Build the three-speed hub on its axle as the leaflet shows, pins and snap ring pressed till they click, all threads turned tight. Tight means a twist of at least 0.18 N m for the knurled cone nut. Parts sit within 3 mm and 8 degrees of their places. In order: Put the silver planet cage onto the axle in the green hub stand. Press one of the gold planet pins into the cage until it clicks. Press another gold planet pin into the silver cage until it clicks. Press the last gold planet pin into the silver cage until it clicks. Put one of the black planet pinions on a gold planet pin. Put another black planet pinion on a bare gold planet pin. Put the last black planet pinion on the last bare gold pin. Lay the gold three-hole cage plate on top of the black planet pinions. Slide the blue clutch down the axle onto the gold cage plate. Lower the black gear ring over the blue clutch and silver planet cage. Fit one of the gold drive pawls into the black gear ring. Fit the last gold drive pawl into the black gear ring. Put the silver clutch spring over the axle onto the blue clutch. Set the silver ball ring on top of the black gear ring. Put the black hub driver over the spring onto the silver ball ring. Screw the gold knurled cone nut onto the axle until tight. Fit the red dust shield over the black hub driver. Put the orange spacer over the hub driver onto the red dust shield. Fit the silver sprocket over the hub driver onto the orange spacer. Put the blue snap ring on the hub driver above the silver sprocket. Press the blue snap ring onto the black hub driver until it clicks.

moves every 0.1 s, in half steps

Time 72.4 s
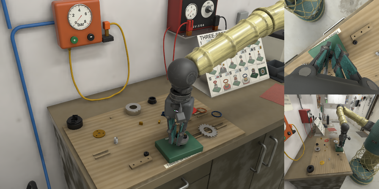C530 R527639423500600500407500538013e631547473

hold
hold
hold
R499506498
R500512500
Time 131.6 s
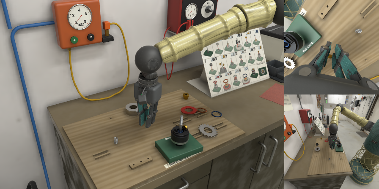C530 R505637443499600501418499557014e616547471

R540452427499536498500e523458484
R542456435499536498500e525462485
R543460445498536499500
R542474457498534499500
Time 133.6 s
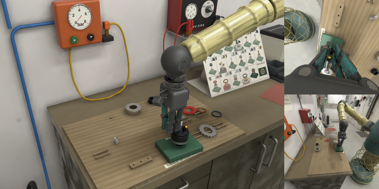C530 R523631427500600500456500590014e629536467

R499504498
R500504500
R500510500
R500514500
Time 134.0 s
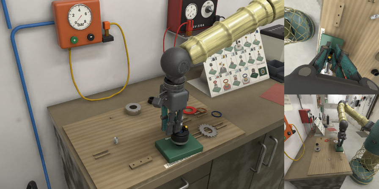C530 R523633427500600500456500590014e629536467

R499512498
hold
hold
R500500500498502501500
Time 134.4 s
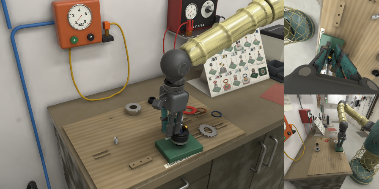C530 R523634427500600500456500590014e628536468

hold
R500500500500500500500
R499500498500500500510
hold
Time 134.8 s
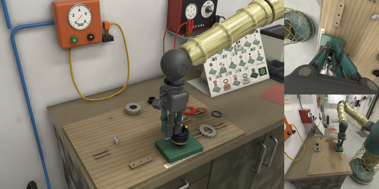C530 R523634427500600500457500590022e629536468

hold
R500500500
hold
hold
R486482495
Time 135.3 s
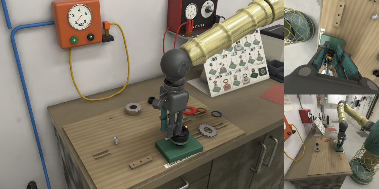C530 R523634427500600499457500590024e629537468

R471468491500500500504e477488492
R442480493e447492489
R418504497e420500486
R403518508500498500500e407508486
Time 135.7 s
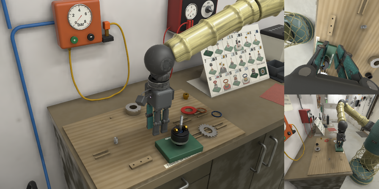C530 R508631427500600499456501590028e618535466

R399524517e410516487
R399528523e410524487
R402532528e414530488
R408536529e422532488
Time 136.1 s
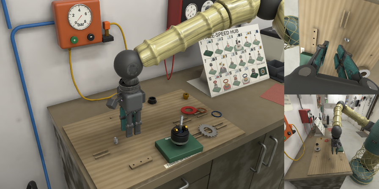C530 R487638432501600499456501590028e598540463

R419536528e430532488
R432530525e444532490
R446526521
R465528516
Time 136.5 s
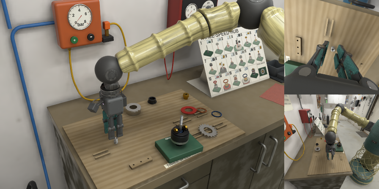C530 R474643437501600499456501590028e585546461

R482530509
R493522504
R498510501
hold
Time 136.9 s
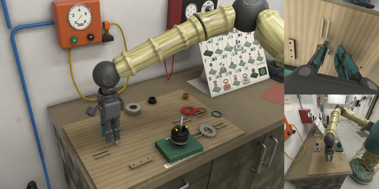C530 R472648438500600500456500590028e582549460

hold
hold
hold
R501506498
R503512495
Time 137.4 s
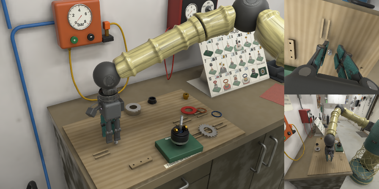C530 R472649438500600500456500590028e582549460

R503518497
R500518500e497512503
R500512500e497510503
Re499504502
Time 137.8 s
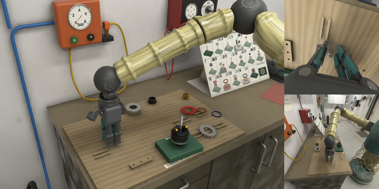C530 R472652438500600500456500590028e581551461

hold
hold
R499500498500498500472
hold
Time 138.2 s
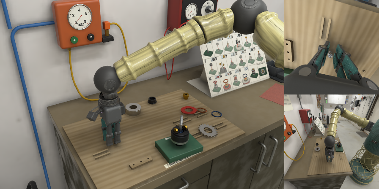C530 R472652438500600500455500589014e581551461

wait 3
R500500500
hold
hold
R512478497
R528456495
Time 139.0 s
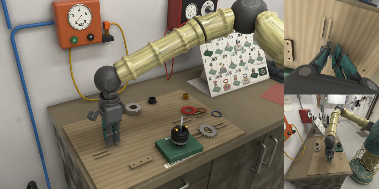C530 R473651438500600500455500589014e583549461

R549440491e552464509
R565440489e565464511
R574438488e573462511
R577436487e577464510
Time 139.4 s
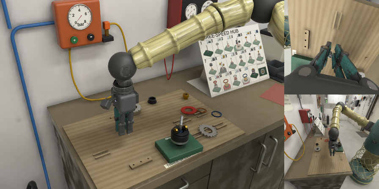C530 R486638435499600500455500589014e596541463

R581434486e581466509
R583438486e583468507
R585440485e585472506
R585442485e584478504
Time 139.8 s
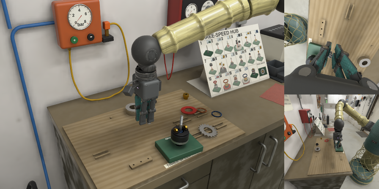C530 R504624432499600500455500589014e615534465

R581448486e579482501
R573454487e573488501
R563462489e560492500
R551474490e548496502
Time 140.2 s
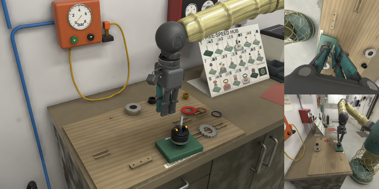C530 R520614429499600500455500589014e632531465

R536492494e532502502
R522508496e515506502
R510510497e505504503
hold
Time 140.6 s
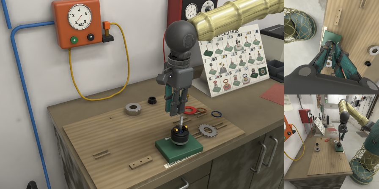C530 R525614428500600499455500589014e637532465

hold
hold
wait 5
R512502505502502499500
R521504509
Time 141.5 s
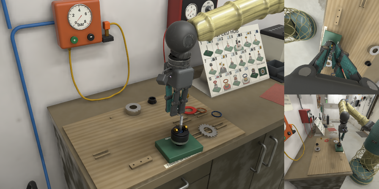C530 R526615429500600500456500590014e638532465

R516504506
R506506500
R499510498
R499512498
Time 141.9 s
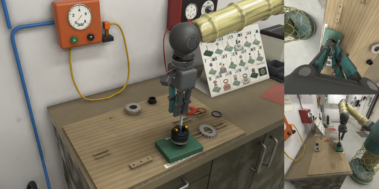C530 R528616429500600500456500590014e639532466

R500508500
hold
hold
hold
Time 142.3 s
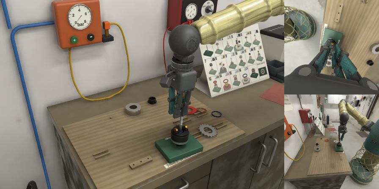C530 R528617430500600500456500590014e639533466

R499524498e496514507
R500548500e490522511
R501558502e489522511
R499554498
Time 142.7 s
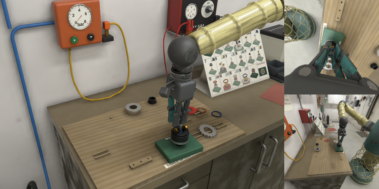C530 R528627430500600500456500590014e637536468

R499542498
R499526498
R500512500
hold
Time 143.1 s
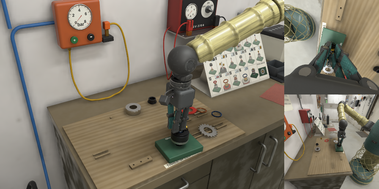C530 R528632430500600500456500590014e635538469

hold
hold
R499500498500500500510
hold
hold
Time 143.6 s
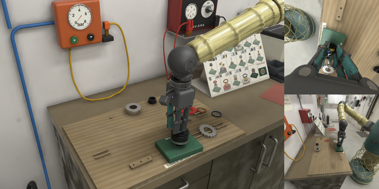C530 R528632430500600500456500590023e635538469

R500498500
hold
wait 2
R499472498
R500444500e517486493
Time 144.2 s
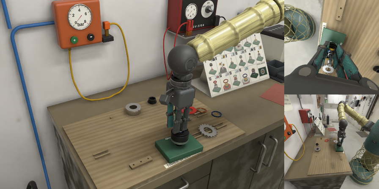C530 R528630430500600500456500590024e636537468

R499432502e516484491
R492438510500500500540e512484491
R477454531500498500540e501492496
R465470553500498500540e488502501
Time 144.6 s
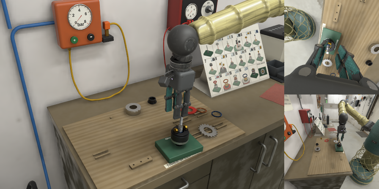C530 R526617433500600500455500589047e639534467

R453490571500498500532e476508504
R449508580e467514507
R448526582e461520508
R449538580e458526511
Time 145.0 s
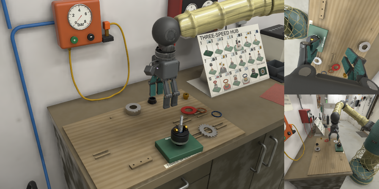C530 R516618450500600500455500589079e632537468

R450546578502498499500e456530512
R450548578e455530510
R450550576502498501500e455530508
R451552573e455532508
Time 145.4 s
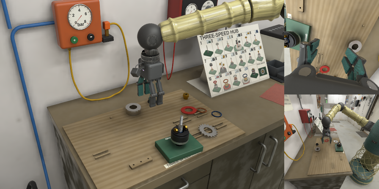C530 R507626465501600500454501589079e622544471

R453552571e453536509
R454552568501498502500
R461548562
R467542553
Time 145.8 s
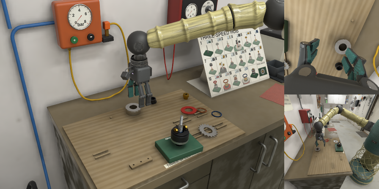C530 R496639482501600499453501588079e612551472

R472534543
R478530533
R485530521e482522503
R490532511e489522505
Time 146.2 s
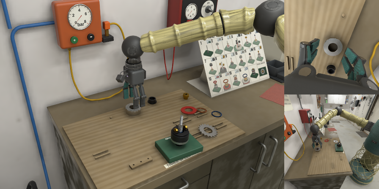C530 R491646490500600499452501588079e606556473

R495522505
hold
R501502498
hold
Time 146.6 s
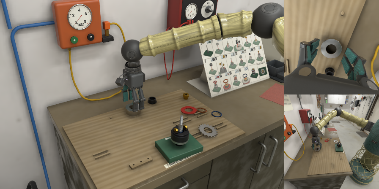C530 R491649491500600500453500588079e605558473

R500500500
hold
R499500498
R499510496
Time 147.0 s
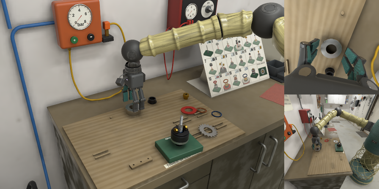C530 R491649491500600500453500588079e605558473

R499520496
R499524498
R499522498
R499512498
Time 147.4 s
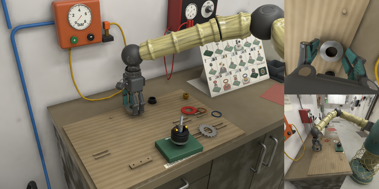C530 R491654490500600500453500588079e604559473

hold
hold
R499498498500498500460
R500500500500498500460
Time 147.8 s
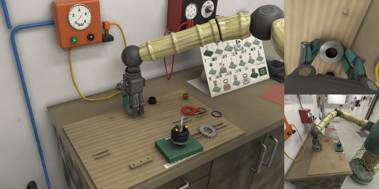C530 R491654490500600500452500588070e604560473

R500500500500500500460
R500500500500500500460
R499500498500500500490
R499500498500500500490
R499500498500500500490
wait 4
R502476493
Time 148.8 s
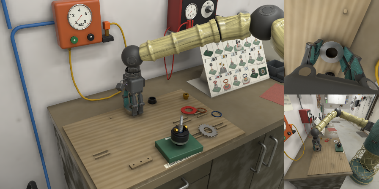C530 R491654490500600500452500588063e604560473

R510454485e520480499
R522440467e535470499
R536438449e543466499
R544436439e548458495
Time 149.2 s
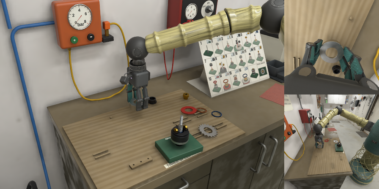C530 R496642482499600500452499588063e611554473

R547436436499500498500e552458494
R548436431e550462493
R550438431e550464493
R550440431e549466491
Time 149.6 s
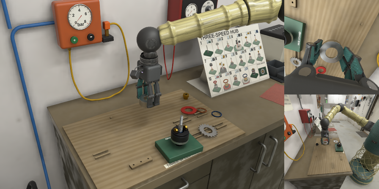C530 R507629467499600501452499588063e622545471

R549440429e549468491
R551442428e547470489
R551444428e544470488
R551444428e544472488
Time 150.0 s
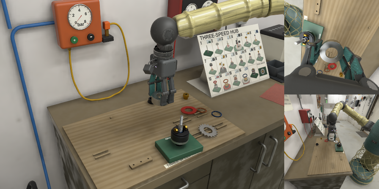C530 R518617452499600501452499588063e633538469

R549448427e540476487
R546466432e535482491
R544486439e529488492
R537500446e522494496
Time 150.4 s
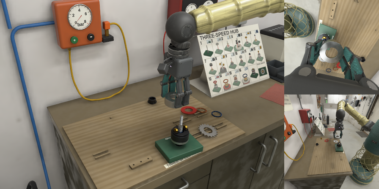C530 R527611438499600501452499588063e641534467

R532510456
R524526467
R517542477
R507558488
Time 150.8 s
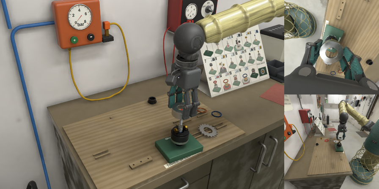C530 R532618431500600500452500588063e643534467

R501564498e487524514
R500554500e487524514
R500538500e492514508
R499518498e495506503
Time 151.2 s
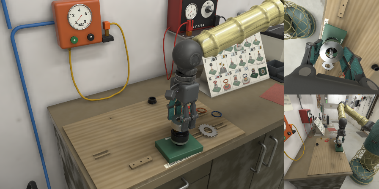C530 R532629432500600500452500588063e641539469

hold
hold
hold
hold
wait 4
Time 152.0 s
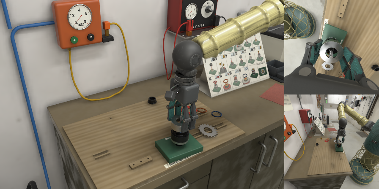C530 R532629431500600500452500588063e641539469

R501510498
R502520499
R502518499
R500510500
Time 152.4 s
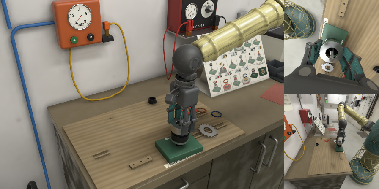C530 R532633431500600500452500588063e640540470

R499510498
R499512498
R499510498
hold
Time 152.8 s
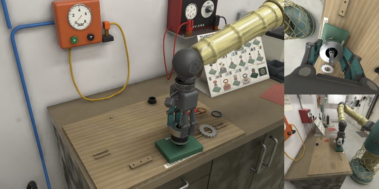C530 R532635431500600500452500588063e639540470

R502498499
hold
R499500498500500500513
hold
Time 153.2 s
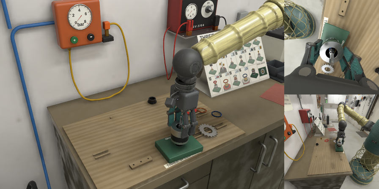C530 R532635431500600500452500588064e639540470

hold
hold
hold
hold
R500472500
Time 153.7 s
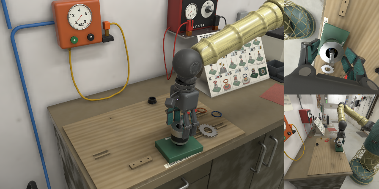C530 R532635431500600500452500588077e639540470

R499444502e516486491
R498432507e518486491
R495436514500500500476e516486491
R492442525e512486492
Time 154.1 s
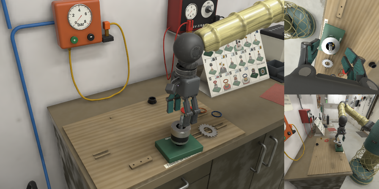C530 R531622433499600500452500588076e643537468

R490454534e507492494
R483472559502502499500e502504501
R476490581e498514507
R474512594500502500500e492520510
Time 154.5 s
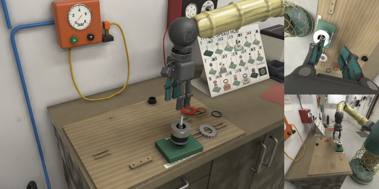C530 R528616445500600500453500588053e644538469

R474526596e487526514
R476534594e483528515
R475538592502502499500e478526512
R474542590e476526513
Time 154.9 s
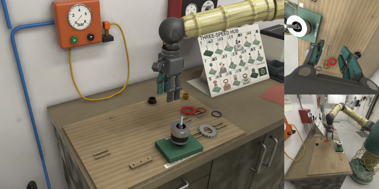C530 R524621464500600499453501588053e641543472

R474544590
R474546590
R474546590502502501500
R475546585e470534512
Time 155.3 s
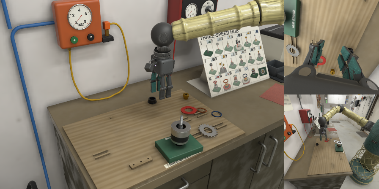C530 R518632486501600500454501589053e634549474

R476544581
R480542574
R482536563
R484530550502502501500
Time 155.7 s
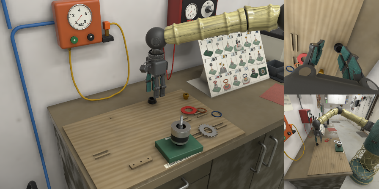C530 R514641503500600500455501589053e627555476

R488526539
R493528527
R495530514
R497522505e495516505
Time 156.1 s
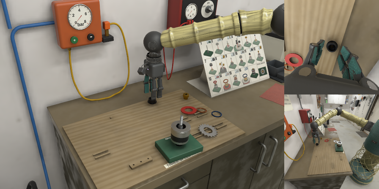C530 R512647509500600500455500590053e624558477

R498508501500500500500
hold
hold
R499500498
hold
